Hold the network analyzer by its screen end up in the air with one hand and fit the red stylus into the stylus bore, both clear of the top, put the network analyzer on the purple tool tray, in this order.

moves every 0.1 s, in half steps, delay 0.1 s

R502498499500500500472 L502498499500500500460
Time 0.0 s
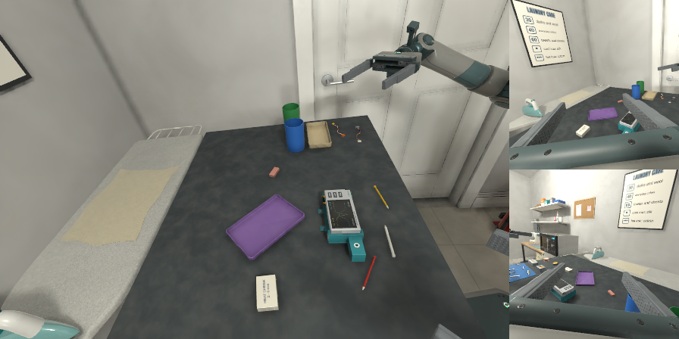C539 R568577427416507446447507584128e696612439 L542571279437507578578500563128e620635192

R498502493502498501500 L502500501501498498460
R489508487504496499500 L501504502501496496460
R472524473509490496500 L500512508501490488460
R453540460514486494500 L496522513500484479460
R437558445520480489500 L495528519499476473477
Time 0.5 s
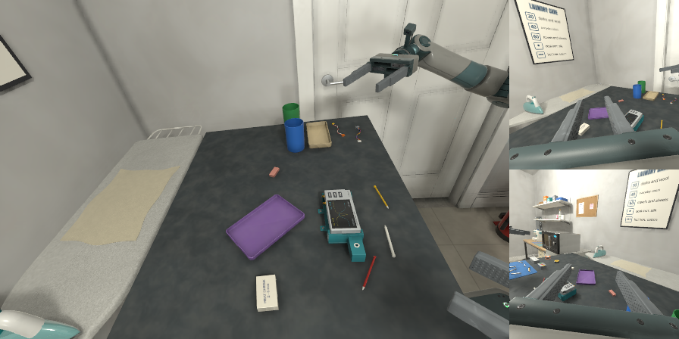C539 R565580425418509444444505583100e694611440 L542572280435509576576497565036e619635194

R424568431522474488500 L493534523501472467500
R421574419527470485500 L494536527502468465500
R423576414529468485500 L495538526502468463500
R431572407532468484500 L497540526500468463500
R438568405532466484500 L497540526501468461500
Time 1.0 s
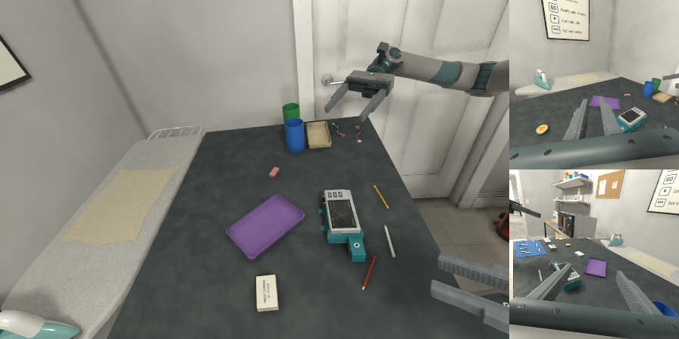C539 R549594411431526432429498571100e678603449 L540580285426525562559481578024e613637209

R448562406532468484500 L499538527500468463500
R458554413529470485500 L499536525502470465500e455478570
R469544420527472487500 L500532523501474469500e455470541
R479532434522478490500 L501528517499478475500e458466517
R486524446519482491500 L501522513500482479500e460466507
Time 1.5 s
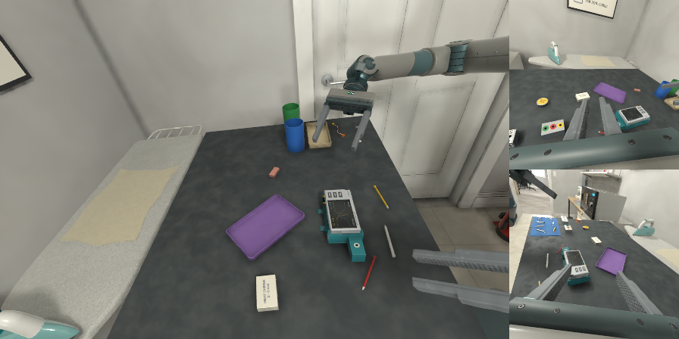C539 R538606393451547426415494552100e657584458 L539587291423544546535469588024e604635224

R492518454517486492500 L503518511499484481500e465470505
R496516457514486494500e444500490 L503516511501486482500e469472506
R495516451515484492500e438542478 L502518513501484482500e467468507
R497518439517480490500e422576461 L501524517500482477500e462462508
R494520427522476490500e405588448 L501528519501478473500e456456510
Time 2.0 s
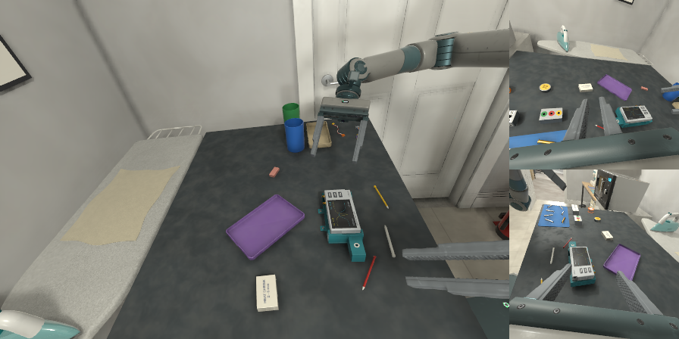C539 R536611383463558427409494541100e644577459 L539592294425554537520465591024e598628225

R496520413526472489500e388580439 L500532521501474469500e450448515
R500520406529468487500 L503536526501472467500e438424497
R502516405529468487500 L503536526502472465500e427400477
R504514412527470487500 L504534522501474467500e430392468
R506510429522476490500 L504526514499478473500e444410476
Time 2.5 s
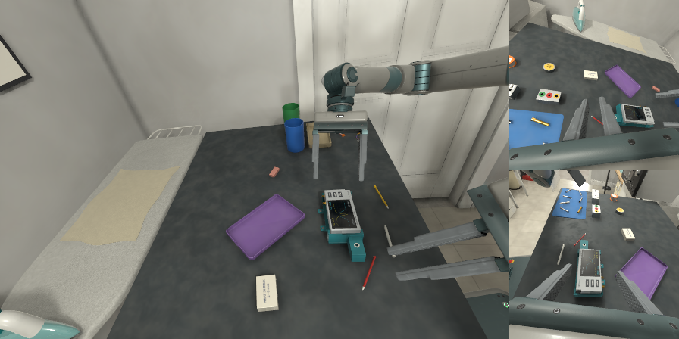C539 R536616366483572433402497521100e622591448 L539599299432570524495463593024e587616226

R504504449517484492500 L506518510500484479500e464438488
R504502470 Le481466495
L505504504502496494500
R504498493
R503496497500498500500 L502498499
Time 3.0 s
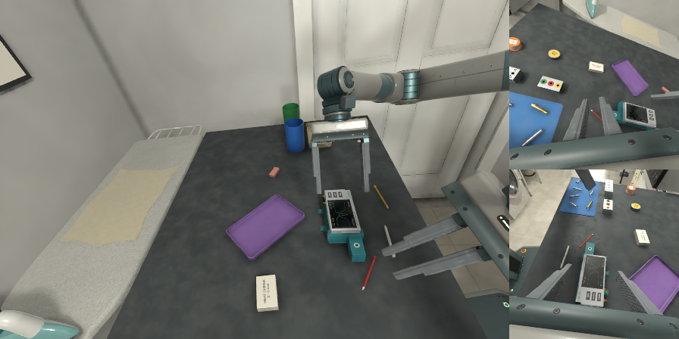C539 R536617358492579439401500512100e609593440 L539602301439577518483464592024e579603223

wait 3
R502498499
hold
R505498497 L505496497
hold
hold
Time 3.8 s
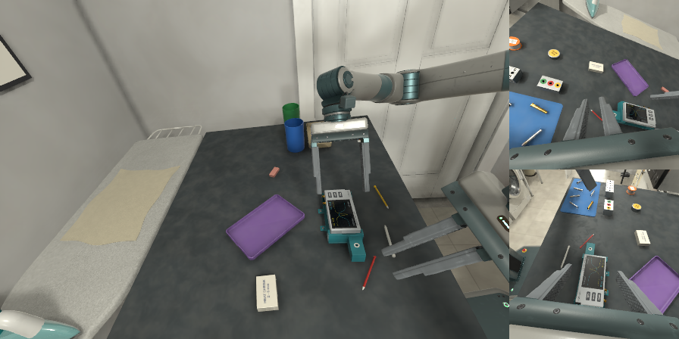C539 R536617358493579439401500511100e609594440 L539602301439577519483464592024e579603223

hold
hold
R501508490 L502498499
R500520479
R498542462
R496560449
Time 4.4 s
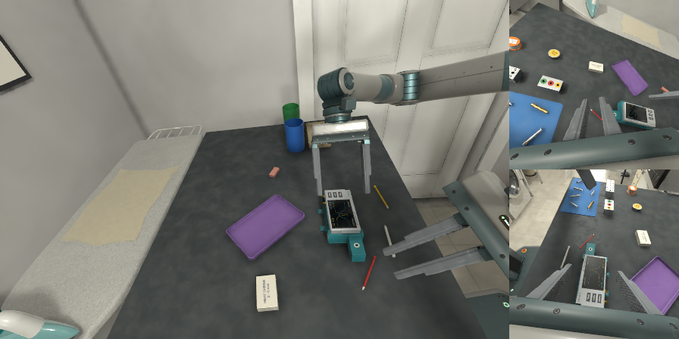C539 R536618356493579439401500511100e609594439 L539602301439577519483464592024e579603223

R497566445
R496562449
R497550458
R499538466
R500522479
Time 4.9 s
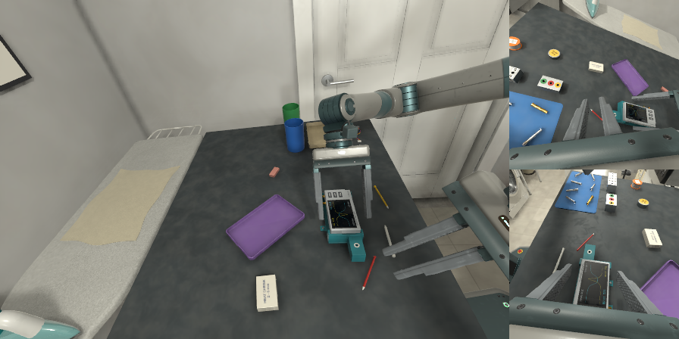C539 R535630347493579439401500511100e607602434 L539602301439577519483464592024e579603223

R501510488
hold
hold
R502498499
hold
R502498499500500500460 L502498499500500500492
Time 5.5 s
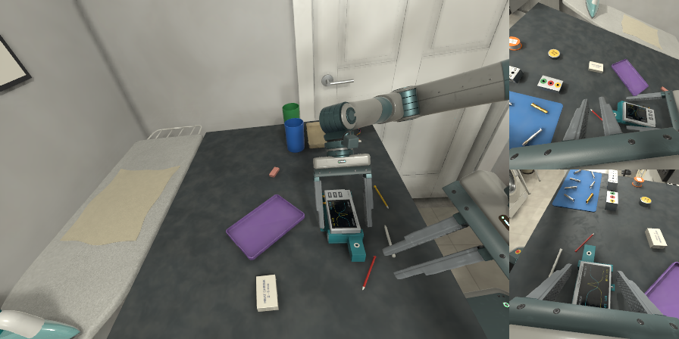C539 R534634344493579439401500511100e607604432 L539602301439577519483464592024e579603223

R502498499500500500460
R502498499500500500460
R503498497500500500490
R503490497500500500490 L502500499501498498500e495488495
R503478497500500500490 L504502501499496496500e491482495
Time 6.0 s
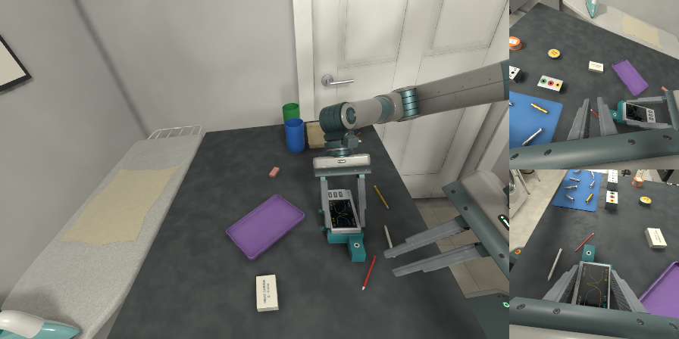C539 R534634345493579439401500511070e607604432 L539602301439577519483464592016e579603223

R503456497 L503508505501492490500e486472498
R501430498 L505516512501486484500e481462507
R484416491500506494500 L505522518500480477500e475452516
R454414479498514487500 L506528523500474471500e474450524
R425428464494524477500 L506532524501472467500e475452528
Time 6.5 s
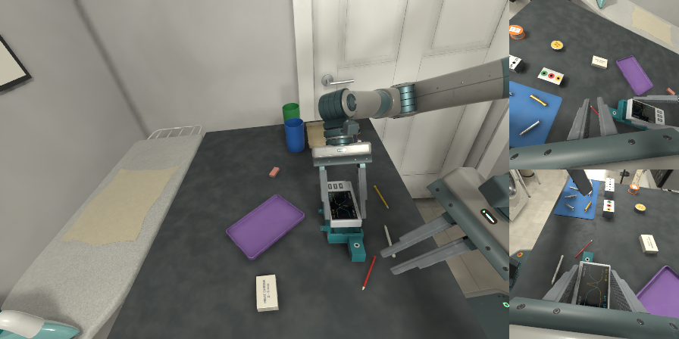C539 R533623344493579438401502513070e604600432 L540605304445583513471466590016e576597224

R402444451493530473500 L505534526502470465500e479460536
R391456446492534471500 L507534527502470465500e484468541
R385460444490536470500 L508532529502470465500e487474544
R387464445490538470500 L510534530502470465500e490478543
R393468447491536473500 L510534530502470465500e491478539
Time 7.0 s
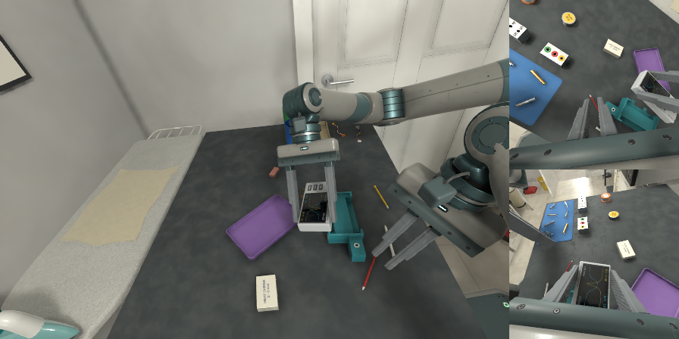C539 R512613335496576435408523532070e586596417 L540613310465594504446476581016e572589231

R409474455494532477500 L508542529502470465500e491474533
R431480466497524482500 L508554531504470466500e490472526
R457486477497516489500 L508564529503472468500e490470520
R479490488 L509570527502472470500e492472514
L506566523503476476500e494480513
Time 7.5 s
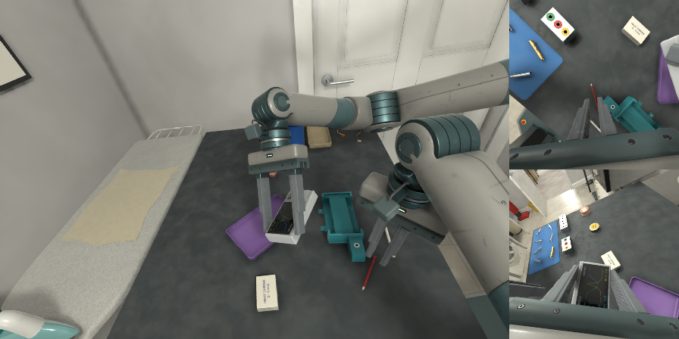C539 R496609327495573432419537546070e574590403 L541624316489599500426492567016e570584238

L506550516501482482500e497486512
L504532509501490488500e498492508
Le499494504
L502506501
L502500499
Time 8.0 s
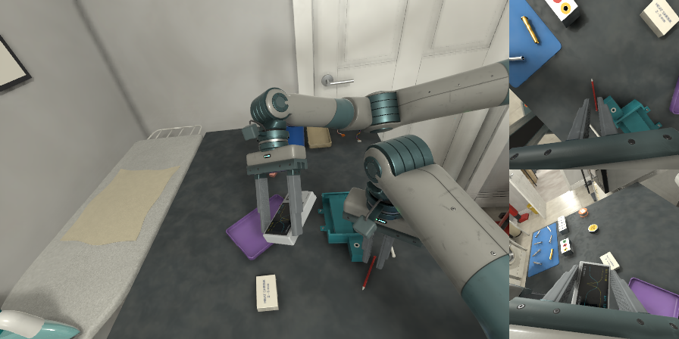C539 R495609327494573432420538547070e574590403 L542632319500600499420500560016e569581240

hold
hold
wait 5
L503506497e499496496
L503518497e499496496
L501532496502498501500e498496491
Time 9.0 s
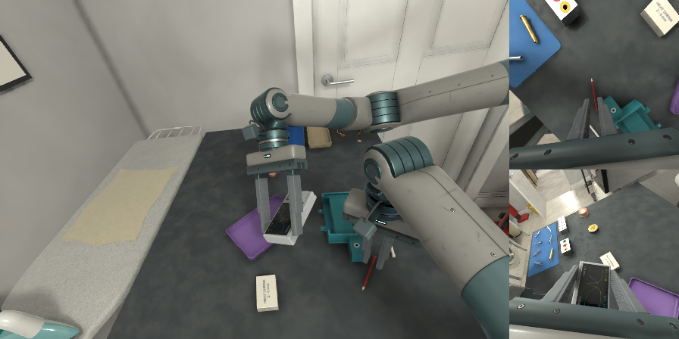C539 R495609327494573432420538547070e574590403 L542633319500600500420500560016e569580240

L503542497e502508494
L503542497e503512497
L504536499
L502528499
L502520499
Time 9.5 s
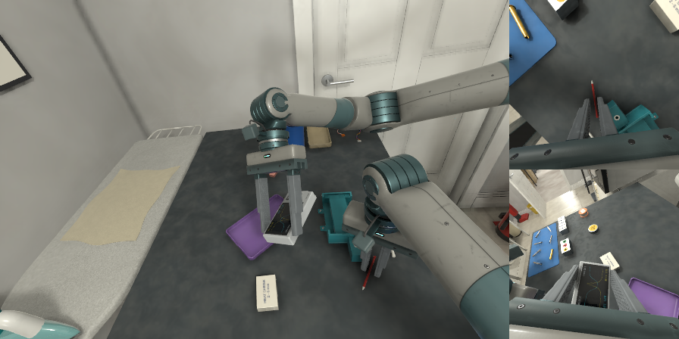C539 R495609327494573432420538547070e574590403 L542641319500600500419500559016e569581238

hold
hold
hold
R502496499 L503502497500500500484
hold
hold
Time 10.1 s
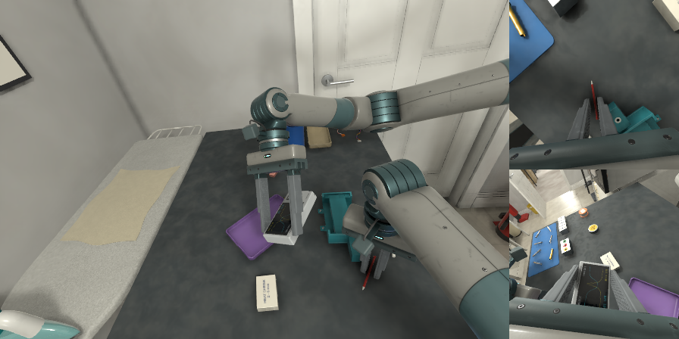C539 R495609327494573432420538547070e574590403 L542643319500600500419500559016e570583238

hold
L502496499
L502484499
L502462499
L502432499
L500410506501500502500
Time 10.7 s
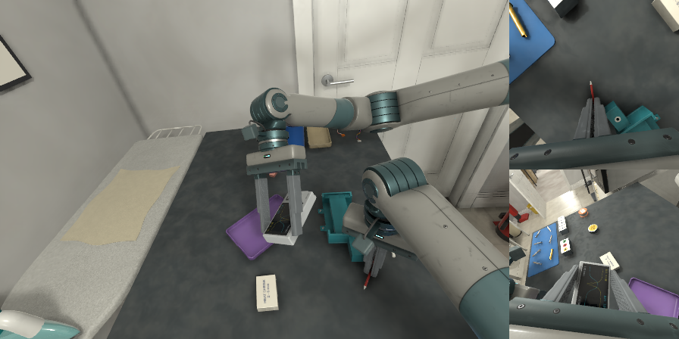C539 R495609327494573432420538547070e574590402 L542641319500600500419500559003e569582238

L496396522504498507500
L488400549510498515500
L479416579516496525500
L472434604520494533500
L467446615524492538500
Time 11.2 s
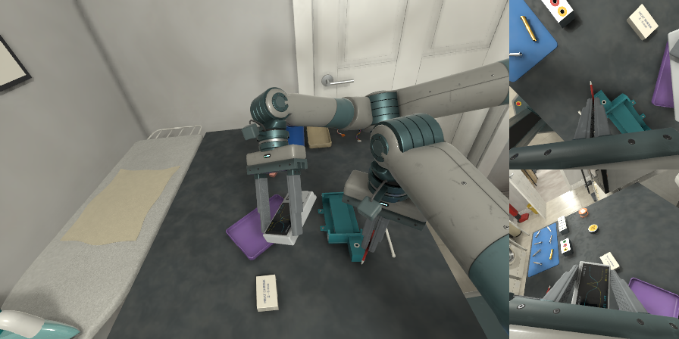C539 R495609327494573432420538547070e574590403 L540623325493600505419491558003e567572242

L465450621526492541500
L465452623528494541500
L465452623528494541500
L465452623528494541500
L464454606524494540500
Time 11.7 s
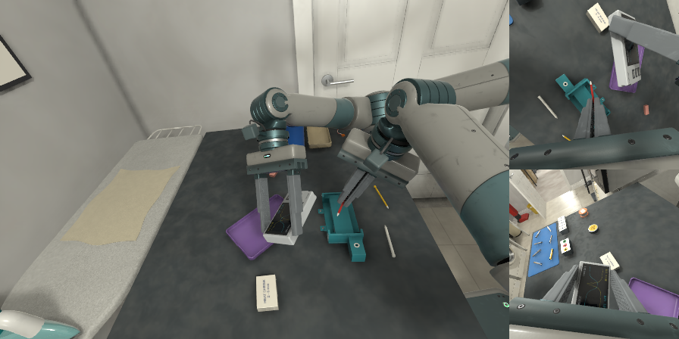C539 R495609327494573432420538547070e574590403 L533613350467592520422461550003e568568254

L460460576521494535500
L459468536518496526500
L466480501512498516500
L477490485
hold
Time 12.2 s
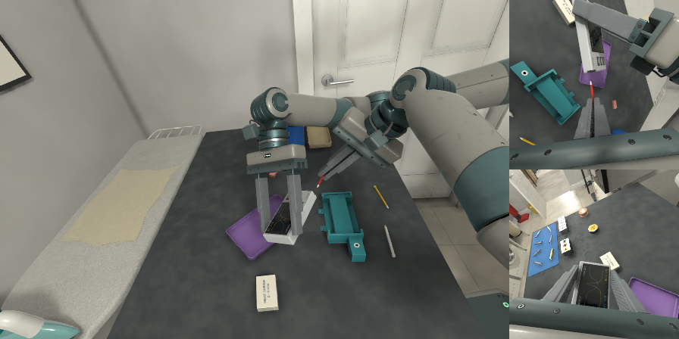C539 R495609327494573432420538547070e573590402 L525606364448580530431440540003e569568261

hold
hold
hold
hold
L498500493
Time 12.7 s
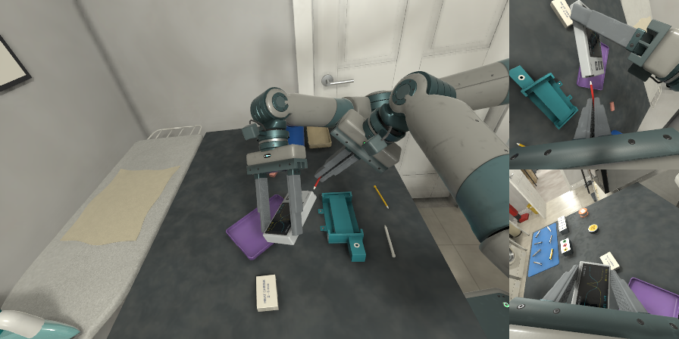C539 R495609327494573432420538547070e574590403 L523606363447579531432438540003e569568259

L494502490498500501500
L492504485
L492502483
L493500481
L495498482
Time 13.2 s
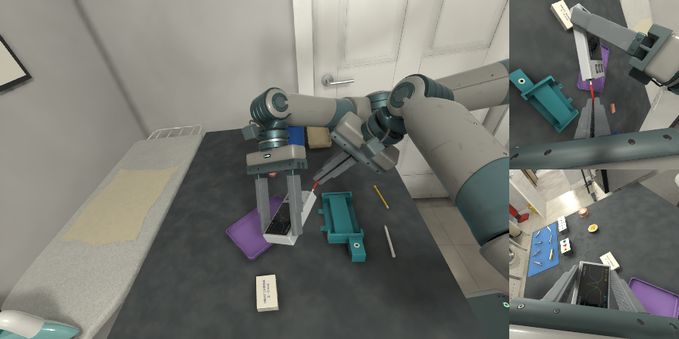C539 R495609327494573432420538547070e574590402 L522607361446579530432438540003e568568258

L494496484
L497496489
hold
hold
hold
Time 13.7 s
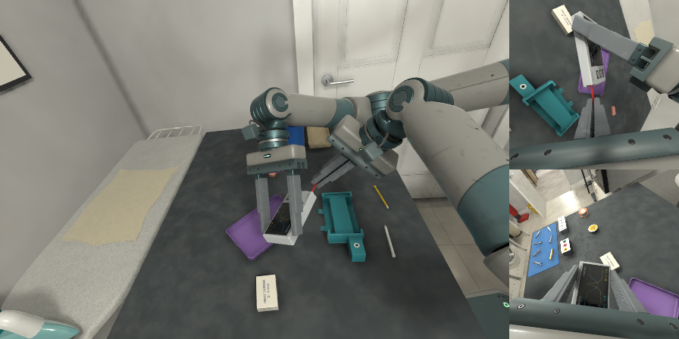C539 R495609327494573432420538547070e574590402 L520607359446579530432438540003e568568256

L498498491
L496498486
L492498477
L489496472
L489496472
L491496479
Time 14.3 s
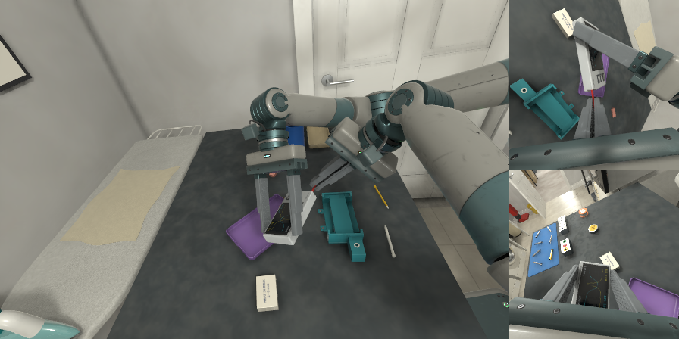C539 R495609327494573432420538547070e574590402 L519607356446579530432438540003e568569253

L496498486
hold
hold
hold
L503496497500500500513
